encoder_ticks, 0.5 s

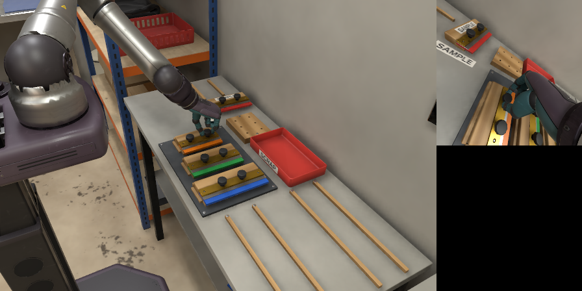R joints -67 76 -51 122 151 33 -87, 465 104 901, 0 0 -100, 99 -12 0, 8, tips 15 30 124, 15 63 125, 7 44 65, -10 41 58, -21 40 53. Torso joints 837. Base. Camera 76 -731 1552, 36 71 -61, 89 -46 0
1282,2913,1473,3436,3771,2426,1062,8,15,30,124,15,63,125,7,44,65,-10,41,58,-21,40,53,837,0,0,2048

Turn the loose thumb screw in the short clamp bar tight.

1257,2893,1491,3407,3701,2262,1282,0,22,72,102,24,23,101,7,45,63,-11,42,57,-22,41,51,837,0,0,2048
